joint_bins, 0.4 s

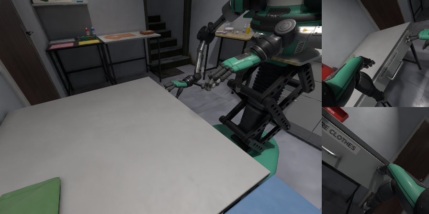R joints 27 49 -73 90 -75 -47 132, 510 -194 42, 71 11 -70, 69 11 71, 96, tips 15 -12 123, 21 105 125, 5 106 126, -13 108 121, -28 104 102. L joints 68 67 -82 137 28 -57 61, 431 117 233, 17 -6 -98, -91 38 -18, 96, tips 15 12 123, 21 -106 124, 4 -106 126, -12 -107 122, -28 -104 102. Torso joints 247. Base. Camera 811 483 487, -28 -77 -57, -93 37 -5

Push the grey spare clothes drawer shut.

129 127 128 127 128 129 128 255 128 128 128 128 128 128 127 129 127 128 126 128 128 128 128 128 128 128 128 128 128 128 255 128 128 128 128 128 128 128 128 128 128 128 128 128 128 128 128 128 128 128
